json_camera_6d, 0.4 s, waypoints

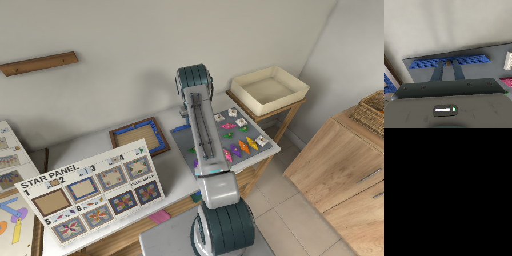R -9 -35 1044, 0 66 75, 92 -29 25, 24. Base. Camera 798, 0 -66 -75
{"arm": {"position": [-0.009, -0.035, 1.044], "rotation": [-0.380, -0.694, 0.611, 0.925, -0.287, 0.250], "gripper": 0.024}, "base": [0.000, 0.000, 0.000]}

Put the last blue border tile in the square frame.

{"arm": {"position": [-0.010, -0.030, 1.047], "rotation": [-0.380, -0.695, 0.610, 0.925, -0.286, 0.250], "gripper": 0.024}, "base": [0.000, 0.000, 0.000]}
